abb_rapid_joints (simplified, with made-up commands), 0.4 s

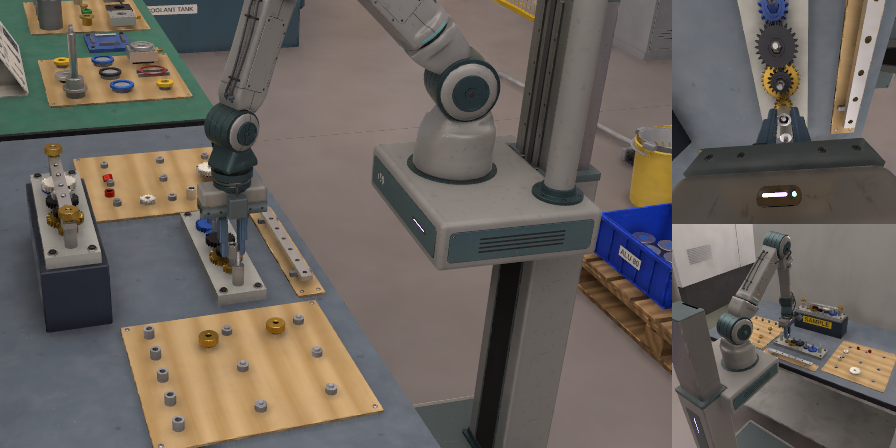R joints 7 39 15 122 -26 22 -64, 478 43 61, 0 0 -100, -100 -5 0, 19. Torso joints 580. Base. Camera 768 1485 870, -28 -84 -46, -96 29 5
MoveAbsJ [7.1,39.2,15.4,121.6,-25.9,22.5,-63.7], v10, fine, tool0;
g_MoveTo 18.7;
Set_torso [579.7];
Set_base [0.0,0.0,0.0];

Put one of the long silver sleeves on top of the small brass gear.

MoveAbsJ [5.9,41.3,13.9,121.3,-26.9,20.5,-62.7], v40, fine, tool0;
g_MoveTo 0.0;
Set_base [0.2,0.0,0.0];
